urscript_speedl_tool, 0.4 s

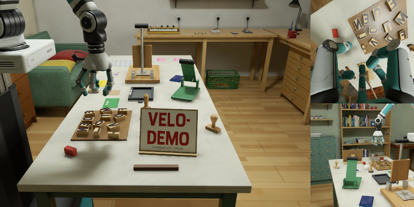R -209 355 916, 0 100 0, 98 0 20, 48, tips 0 -53 146, 25 -8 109, 13 18 146, -13 17 146, -25 -8 108. Base. Camera 558, 0 40 91, 100 0 0

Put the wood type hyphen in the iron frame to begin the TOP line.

speedl(in_tool([0.007, -0.001, 0.028, 0.00, 0.01, 0.29]), a=5)
rq_move(177)
set_thumb([0.000, 0.000, 0.000])
set_index([0.000, 0.000, 0.000])
set_middle([0.000, 0.000, 0.000])
set_ring([0.000, 0.000, 0.000])
set_little([0.000, 0.000, 0.000])
set_base([0.000, 0.000, 0.000])
